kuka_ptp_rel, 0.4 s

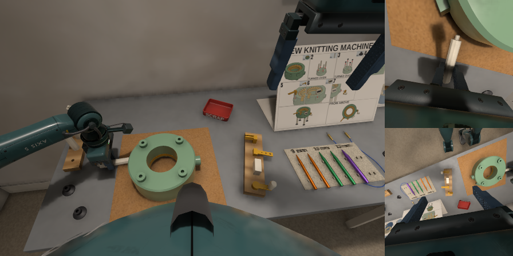R joints 124 49 -90 117 -57 103 -108, 338 -179 394, 0 0 -100, 0 100 0, 110. L joints 48 52 -67 100 -116 84 144, 426 265 14, -2 1 -100, -99 -16 2, 22. Torso joints 410. Base. Head 0 49. Camera 107 0 552, 66 0 -75, 0 -100 0

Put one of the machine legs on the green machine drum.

R: PTP_REL {A1 -2.64, A2 -0.12, A3 0.74, A4 -0.96, A5 -0.78, A6 -4.10, A7 -1.15}
R: GRIP(96.0)
L: PTP_REL {A1 1.17, A2 0.68, A3 0.81, A4 1.60, A5 1.21, A6 1.94, A7 0.47}
L: GRIP(10.7)
